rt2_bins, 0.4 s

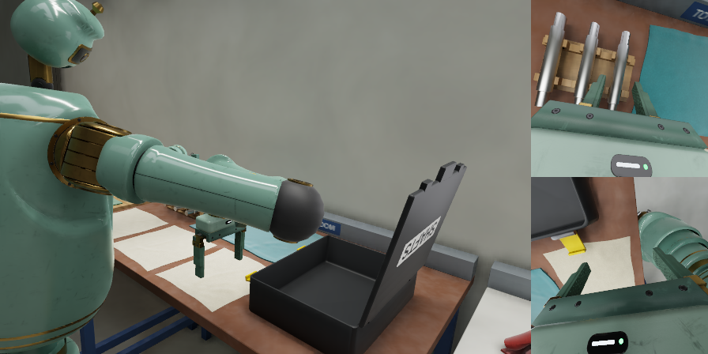R 324 -242 112, -1 0 -100, -100 0 1, 110. L 671 251 87, 57 1 -82, 0 -100 -1, 48. Base. Camera -203 -805 509, 75 62 -24, 65 -76 4

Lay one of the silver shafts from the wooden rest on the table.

0 128 128 128 128 128 128 0 142 129 103 127 127 128 151 128 128 128
